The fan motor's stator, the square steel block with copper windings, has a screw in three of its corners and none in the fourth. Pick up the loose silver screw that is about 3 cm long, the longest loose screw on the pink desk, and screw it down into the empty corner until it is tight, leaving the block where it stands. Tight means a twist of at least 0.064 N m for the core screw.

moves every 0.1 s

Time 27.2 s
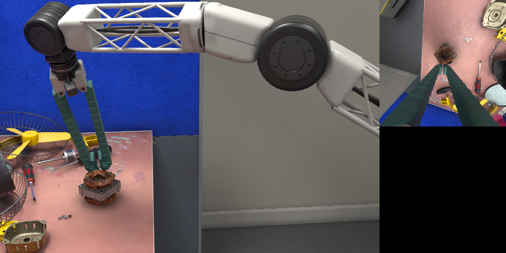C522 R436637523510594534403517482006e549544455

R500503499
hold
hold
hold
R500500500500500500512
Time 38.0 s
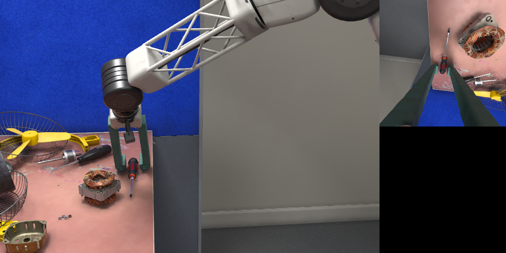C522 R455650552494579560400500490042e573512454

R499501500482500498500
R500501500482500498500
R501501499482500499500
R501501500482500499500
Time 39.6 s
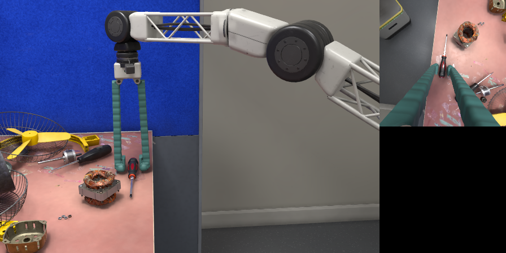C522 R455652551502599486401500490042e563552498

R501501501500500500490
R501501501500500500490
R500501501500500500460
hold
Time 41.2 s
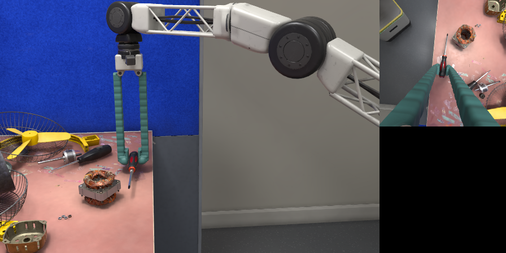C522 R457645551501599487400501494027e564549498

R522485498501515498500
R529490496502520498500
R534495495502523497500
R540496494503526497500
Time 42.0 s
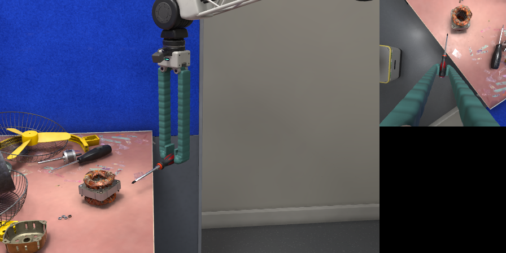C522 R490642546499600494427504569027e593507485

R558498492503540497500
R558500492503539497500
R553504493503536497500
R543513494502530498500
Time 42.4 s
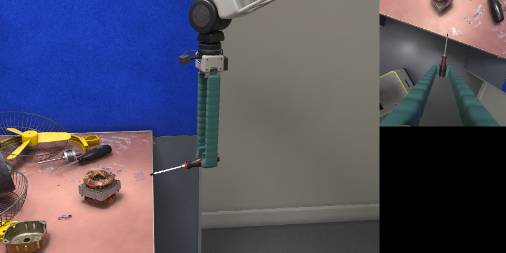C522 R514644543499600499475501597027e611489477

R529523496501520498500
R517533498500511498500
R508542499500505498500
R503537500
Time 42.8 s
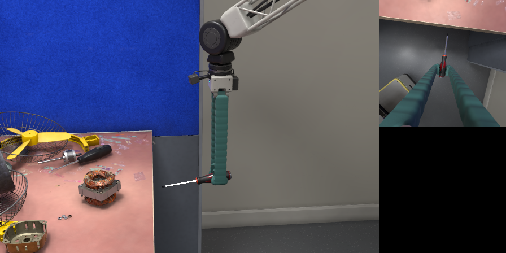C522 R521659542501600499490501600027e612489478

R500521500
hold
hold
R500499500500500501500
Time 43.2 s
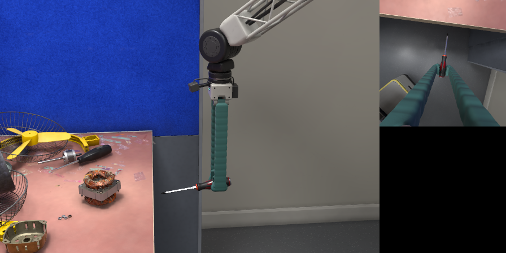C522 R520662542500600500490500599027e610490479

hold
hold
R487499498
R474499497
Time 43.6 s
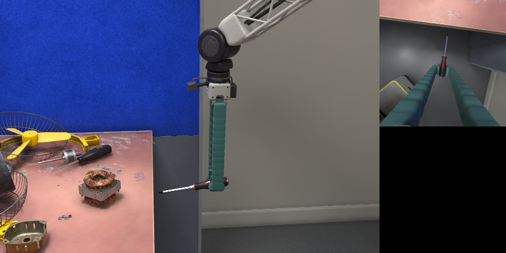C522 R517662542500600500490500599027e610491479

R468500497
R470498497
R480487498
R491474499
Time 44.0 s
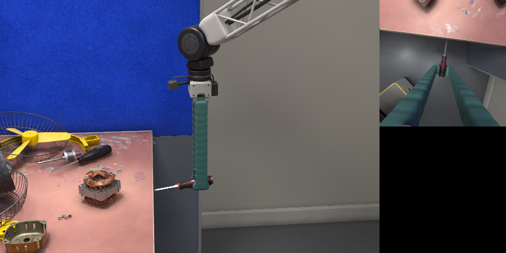C522 R506658541501600500490500599027e602496479

R493465499
R489464498
R482463498
R477464498
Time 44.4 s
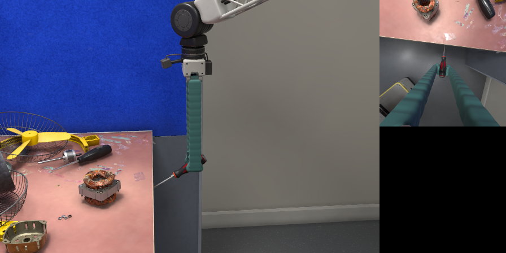C522 R501643540501600500490500599026e603494476

R473467498
R469470497
R466476497
R465481497
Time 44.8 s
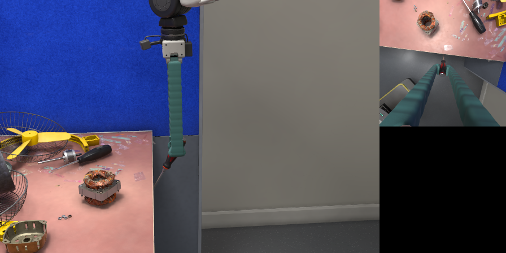C522 R488631539502600500490500599026e596499476

R466486497
R469490497
R474494498
R479497498
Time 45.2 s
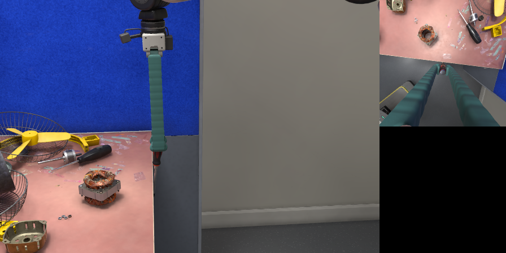C522 R475627538502600500490500599026e587507477

R486499498
R491496499
R500478501
R507458502
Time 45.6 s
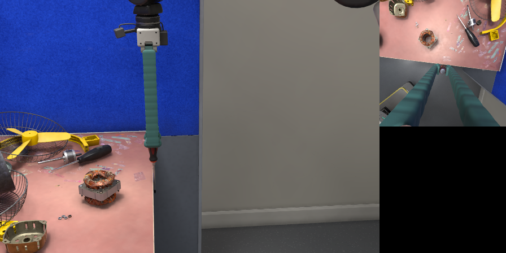C522 R473621537500600500490500599026e585509477

R508451501
R504458500
R501461500
R501461500500499499500
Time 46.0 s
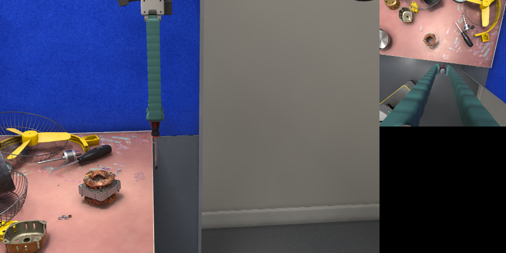C522 R475602538499600500490500599026e588506476

R499465499500496500500
R497470498500491500500
R494479496500481500500
R492488495500475501500
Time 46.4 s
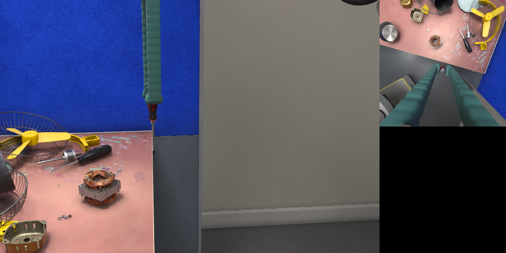C522 R473591536499600500470500595026e586508476

R494494496500483501500
hold
R500500500500499500500
R500500501
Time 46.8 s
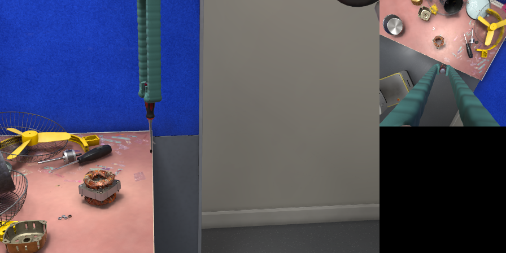C522 R472590536498600500460499592026e585508476

hold
hold
R495499496501484500500
R488499493502467501500
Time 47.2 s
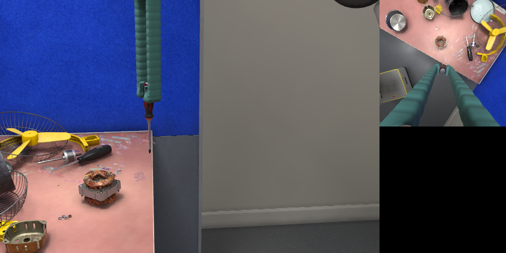C522 R470590535498600501446498584026e585509476

R485499491502460501500
R485499491502459501500
R485499491502459501500
R485499492502459501500
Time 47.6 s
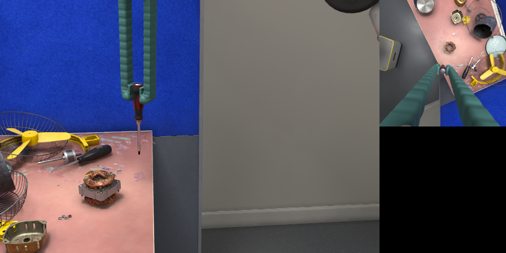C522 R464590531496600502408496538026e581511474

R486499493502459501500
R486499492502460501500
R485498491502460501500
R485499491503459501500
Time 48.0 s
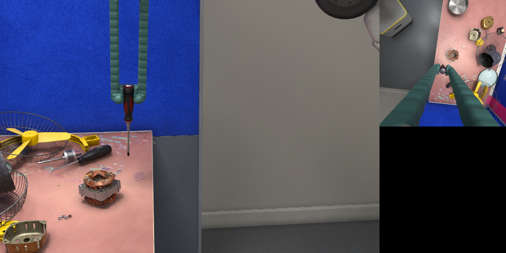C522 R457590527494600502403494478026e578514472

R485499492504459501500
R486498492504459501500
R486499492504460500500
R486499492504460500500
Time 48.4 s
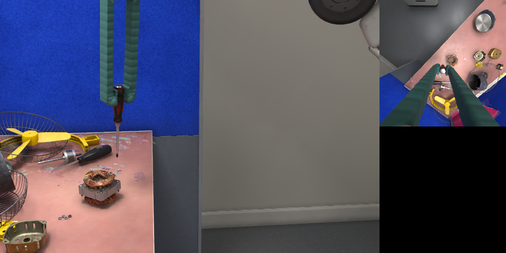C522 R451589524491600504432497426026e575516470

R485499491504459500500
R486499491505459500500
R485499492505460500500
R486498493505460500500
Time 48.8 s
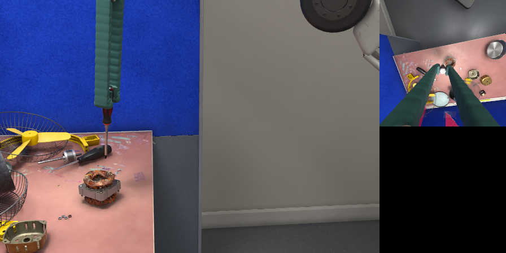C522 R445589520489599505486503401026e571519468

R487502494504464500500
R488503494504469500500
R489507496503478499500
R492510498501486499500
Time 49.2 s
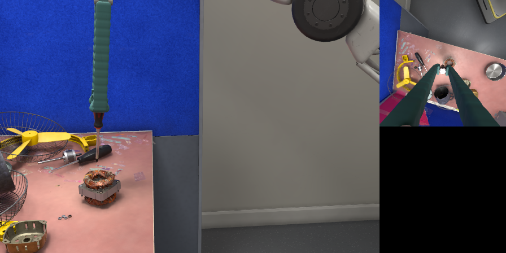C522 R440592518488599505526508404026e567523468

R494512500500493498500
R496512501
R498510501499500499500
R499503501
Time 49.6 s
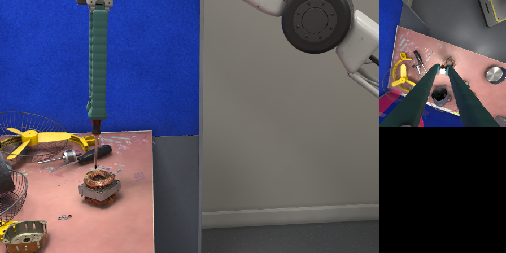C522 R438596519490599504530507405026e563529469

R499501501
R500500500
hold
hold
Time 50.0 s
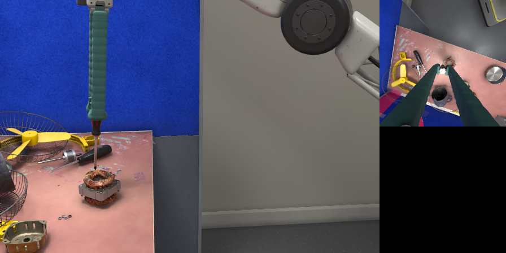C522 R438596519490599504530507405026e563530470

R503502499501500499500
R506505498
R505506498
R502505500
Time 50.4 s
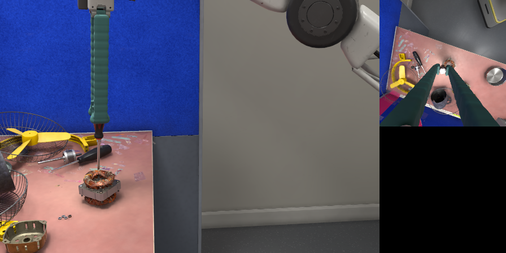C522 R440599518491599505530507405026e565526468

R500505500
R501504500
R500503501
hold
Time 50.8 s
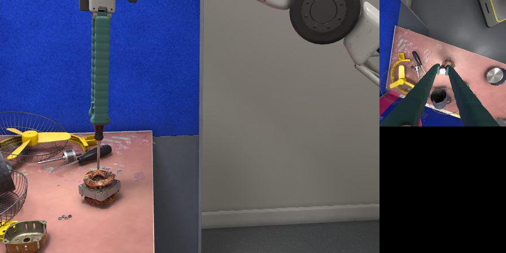C522 R440599518490599504530507405026e566525468

hold
R500503500
hold
R500503500500503500500
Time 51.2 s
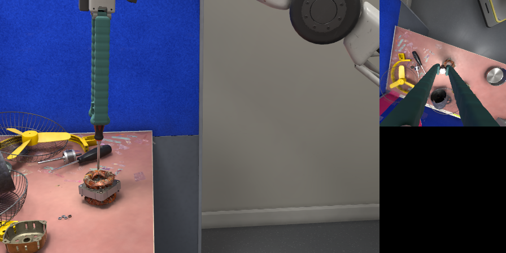C522 R440599518490599504530507405026e566525468

R500502501498517500500
R500502501497532501500
R500501500497539501500
R500501500497541501500
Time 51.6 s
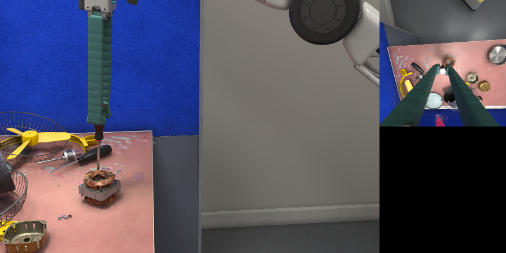C522 R440599518490599504484502401026e566525468

R500501500496542501500
R500501501496541501500
R500501500496541501500
R500501500496541501500
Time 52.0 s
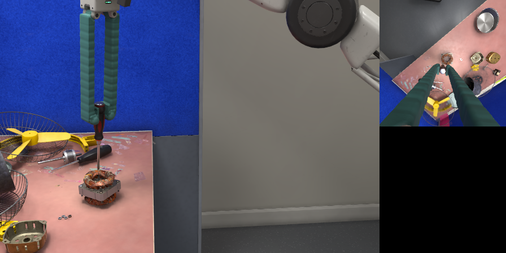C522 R440599518491600503431496428026e565527469

R500501500496541502500
R500501500496541501500
R500501500496541501500
R500501500496541501500
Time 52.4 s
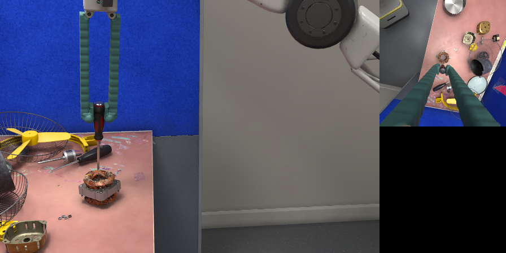C522 R439599518491600503402491481026e565527469

R501501500496541502500
R500501500496540502500
R500501500496540501500
R500501500496541501500
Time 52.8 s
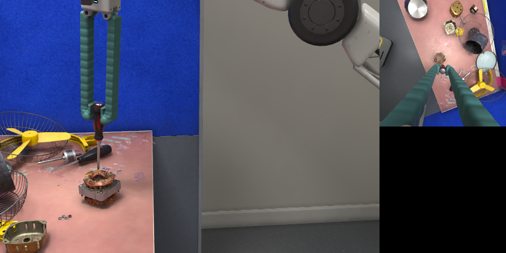C522 R440599518490599503409490541026e566526469

R500501500496541502500
R500501500496541502500
R500501500496541501500
R500501500496540501500
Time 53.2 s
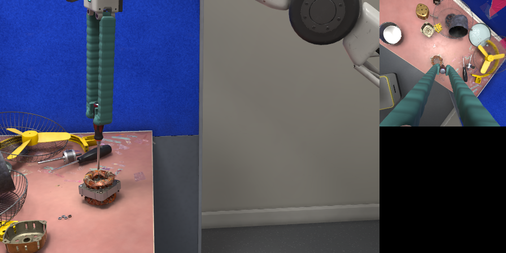C522 R440600518490599504449492586026e566525468

R500501500496540502500
R500501500496541502500
R500501500496541502500
R500501500497530501500
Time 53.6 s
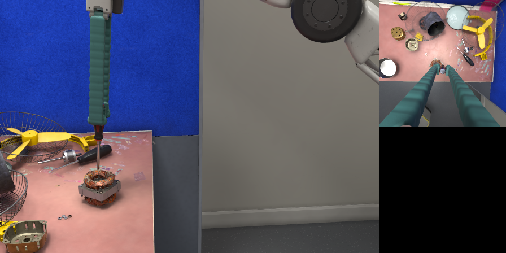C522 R440600518490599504506497600026e567524468

R500501500499514500500
hold
R500501500500500500500
hold
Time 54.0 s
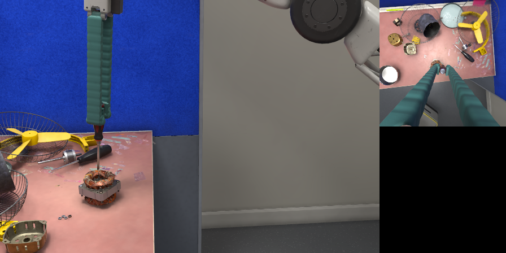C522 R440600518490599504513497599026e567524468

R501499500
R501497500
R501495500501489500500
R501497500502473499500
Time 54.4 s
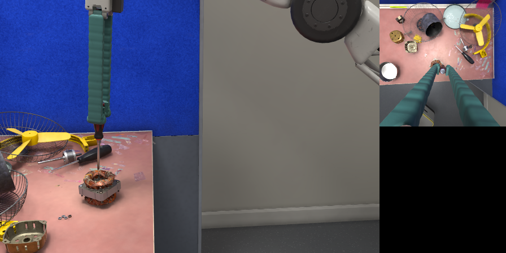C522 R440599518490599504501496600026e567524468

R501498500504462498500
R500500500504459498500
R500499500504459498500
R500499500504459498500
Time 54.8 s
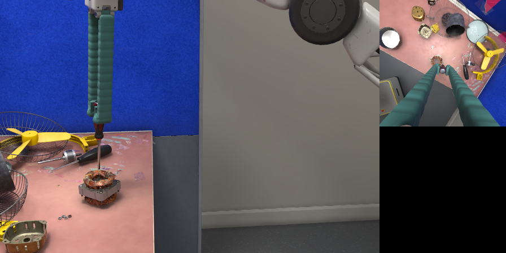C522 R440599518490599504444491582026e566525468

R500499500504459498500
R500499500503459499500
R500500500503460498500
R501499500504460498500
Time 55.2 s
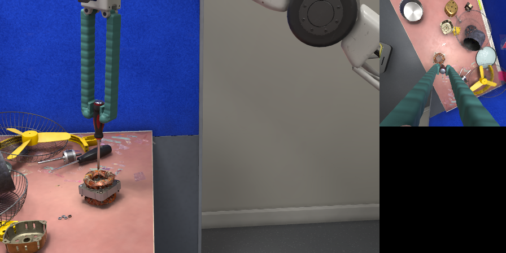C522 R440599518490599503407490535026e566526469

R501500500504459498500
R501498500504459499500
R500499500504459499500
R500499500504459498500
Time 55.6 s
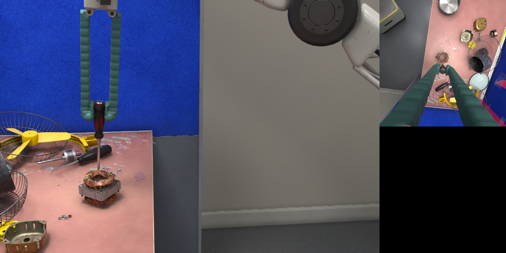C522 R440598518490599504404491475026e566526469

R500500500504459498500
R500500500504459498500
R500498500504459499500
R500500500504459498500
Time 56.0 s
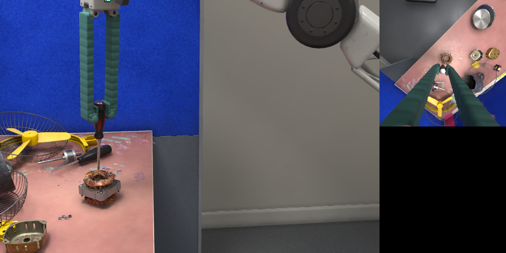C522 R440599518491600504436497423026e565527469

R501499500504459498500
R500499500504459498500
R500499500504460499500
R500500500504460499500
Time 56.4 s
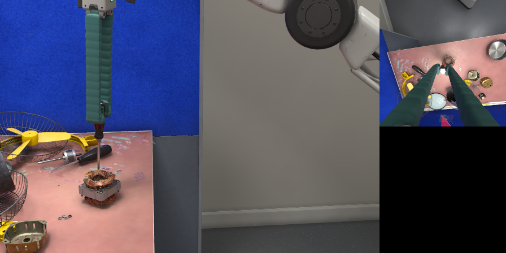C522 R440599518491600504491503400026e565527469

R501499500504459499500
R500499500504459498500
R500499500504459498500
R500500500504459498500
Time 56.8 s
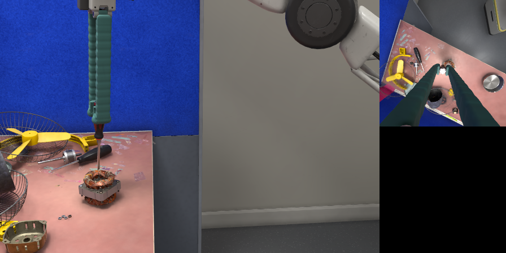C522 R440599518491600504550508414026e565527468

R501499500504459499500
R500499500504459499500
R500498500504459499500
R501500500504459499500
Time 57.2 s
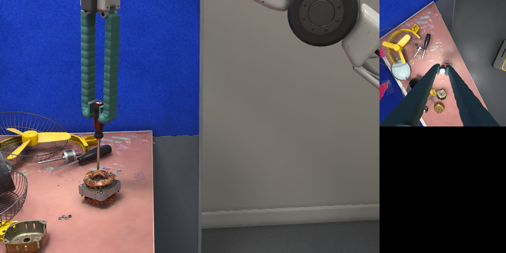C522 R440598518490599504590510458026e566526468

R501500500504459499500
R500499500504459499500
R499500500505460498500
R500500500505460498500
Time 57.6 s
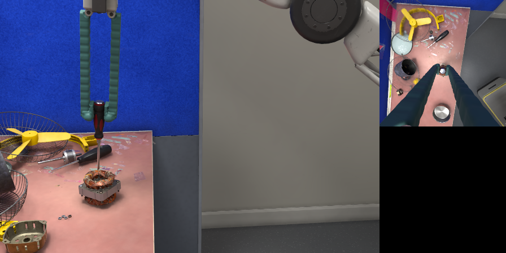C522 R440599518490599505598509518026e567524468

R500499500504459498500
R501499501504459499500
R500500501503459499500
R500499500503463499500
